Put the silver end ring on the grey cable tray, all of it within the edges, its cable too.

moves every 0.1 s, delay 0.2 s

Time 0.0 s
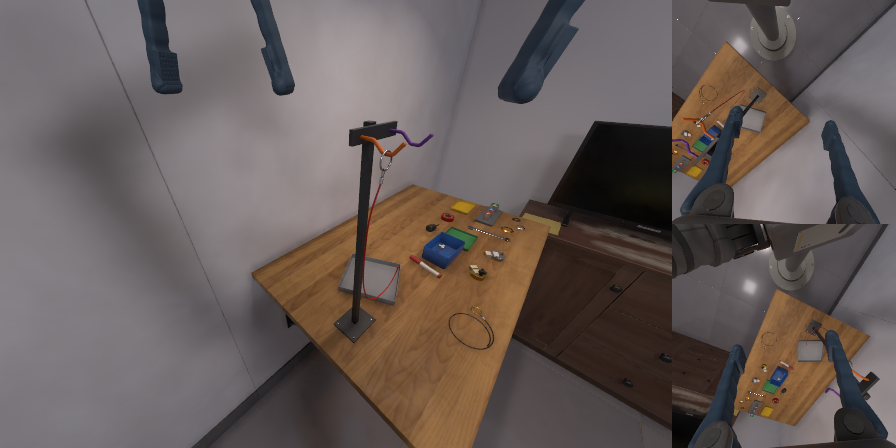C533 R548504292500600500402500518124e606483252 L468504322500600500402500518124e413479274

hold
R499500500498501503500
R499501501494502507494
R497502502487505515500
R495503503479508524492
R492503504472512534500
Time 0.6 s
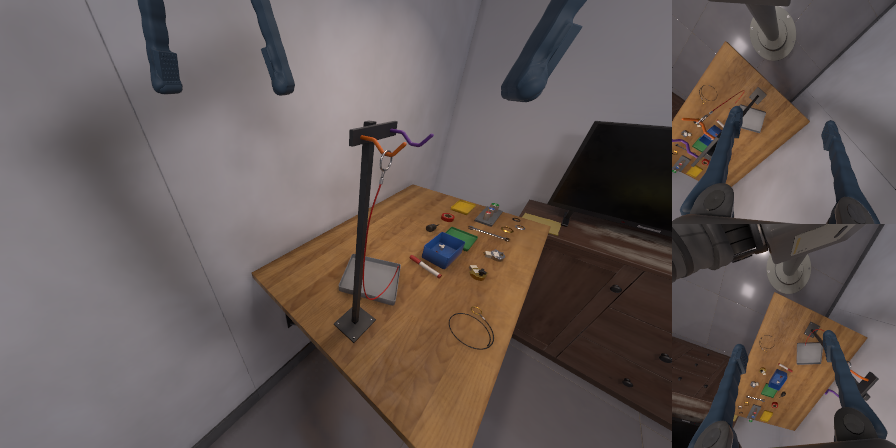C533 R548504292496600497402496519118e607483252 L468504322500600500402500518124e413479274

R490503506468515541492
R489502510467518546500
R488501513468520547491
R487500516471522546500
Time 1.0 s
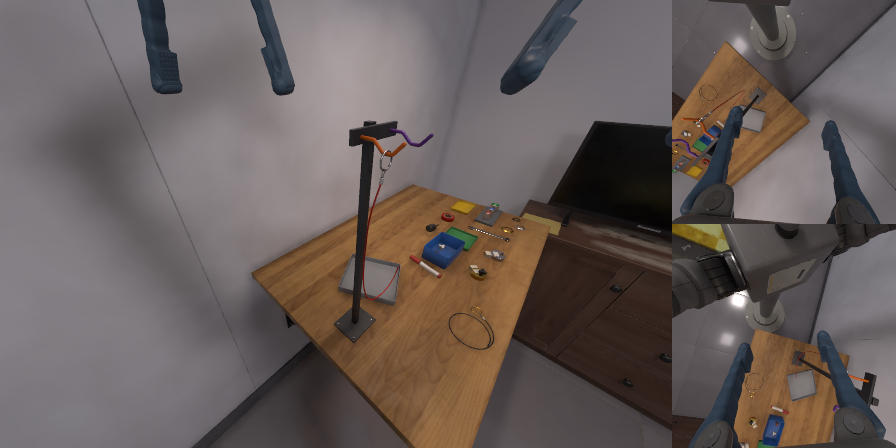C533 R545505293458586471412470537102e617494260 L468504322500600500402500518124e413479274

R486500519474524545489
R485501521477527543500
R485503524480529541488
R484504526483530538500
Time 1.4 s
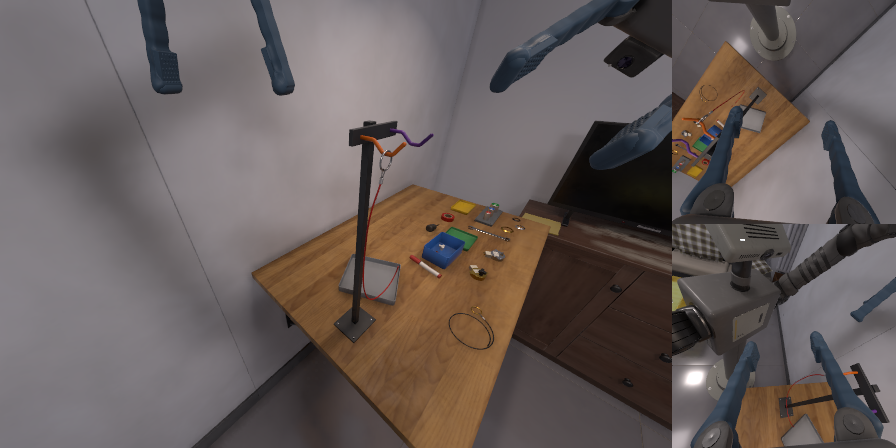C533 R540506298416542465447450568082e634516261 L468504322500600500402500518124e413479274

R484505528486532536488
R483507529488533532500
R484508529488533529500
R484511529488532523500
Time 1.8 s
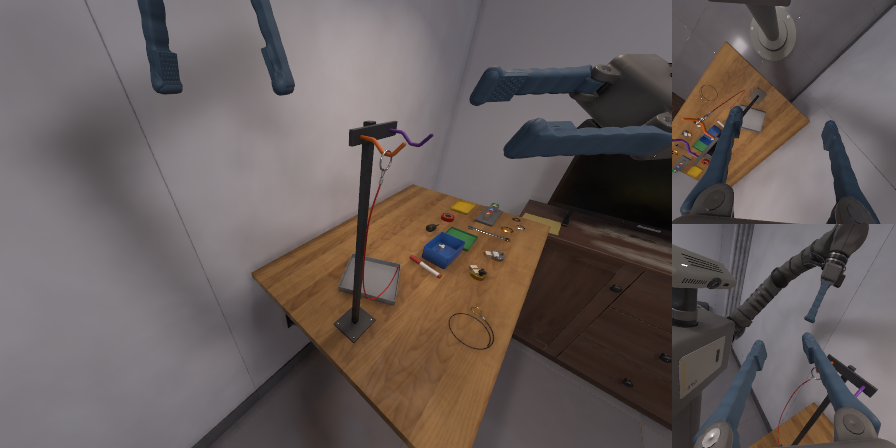C533 R535506306400496492495453588058e646536250 L468504322500600500402500518124e413479274

R485513527486530516500
R486517525484527508500
R486521521480525500500
R488521517478521494500
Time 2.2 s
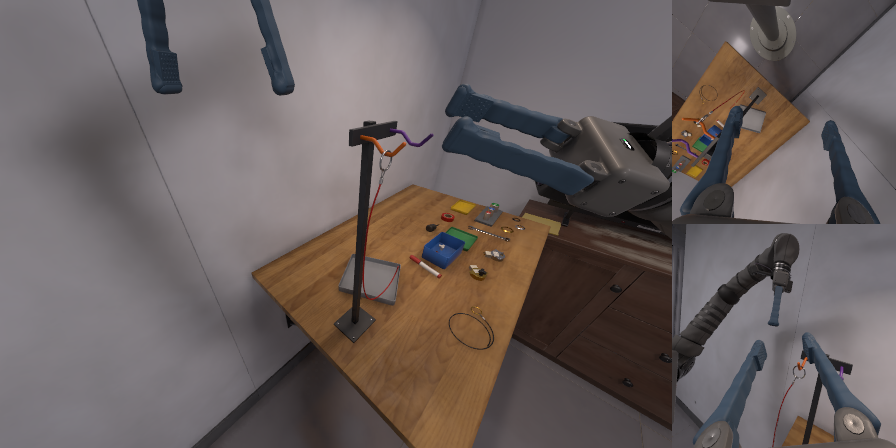C533 R530509316408472528536469588058e650547243 L468504322500600500402500518124e413479274

R491517511480516491500
R495512507483512490500
R497510505485510490500e495469494
R498509503486509490500e495476498
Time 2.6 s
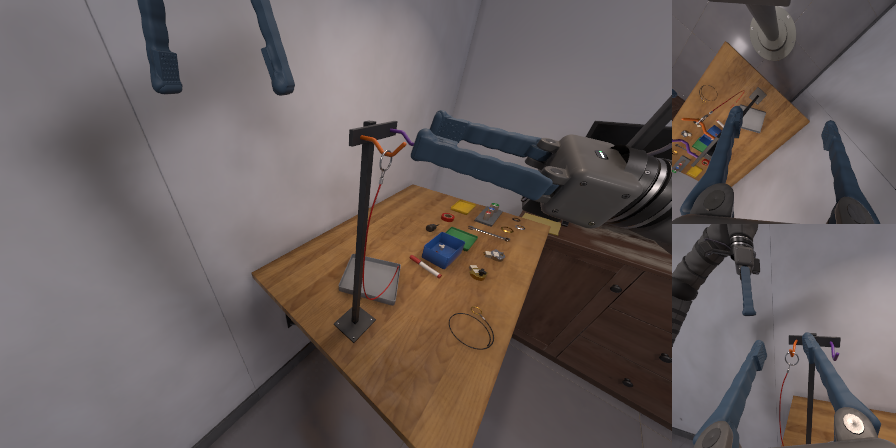C533 R526514321416485552554487583058e649544242 L468504322500600500402500518124e413479274

R497509503486508490500e494479503
R497510503482509487500e490470506
R498512503478511484500e486462512
R499512501478511484500e484461512
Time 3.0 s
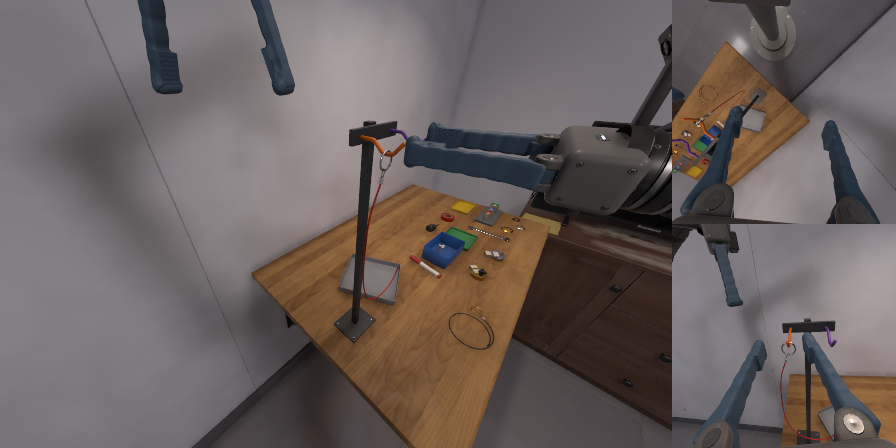C533 R526517323421504562561493579058e648535241 L468504322500600500402500518124e413479274

R499509500482509486500e485466511
R500505499489506491500
hold
R500501500
